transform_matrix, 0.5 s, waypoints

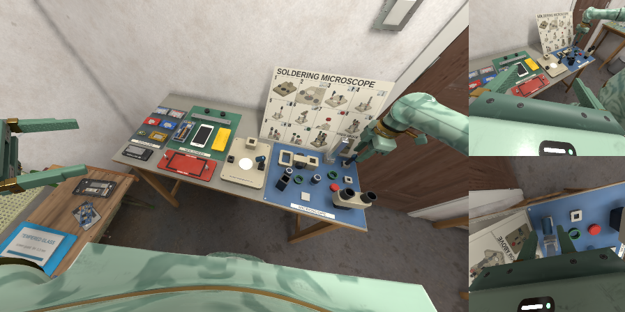R 537 -423 849, 0 1 -100, -98 18 0, 39. L 301 330 1097, 60 -70 -38, -78 -62 -10, 110. Base. Camera 150 8 1329, 56 6 -82, 11 -99 0
right matrix: -0.175 -0.985 0.002 0.537 -0.985 0.175 0.006 -0.423 -0.006 -0.001 -1.000 0.849; gripper: 0.039
left matrix: 0.166 -0.781 0.602 0.301 -0.355 -0.617 -0.702 0.330 0.920 -0.097 -0.380 1.097; gripper: 0.110
base: 0.000 0.000 0.000

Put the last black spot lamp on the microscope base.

right matrix: -0.174 -0.985 0.004 0.537 -0.985 0.174 0.006 -0.424 -0.006 -0.002 -1.000 0.826
left matrix: 0.166 -0.781 0.602 0.301 -0.355 -0.617 -0.702 0.331 0.920 -0.097 -0.380 1.097
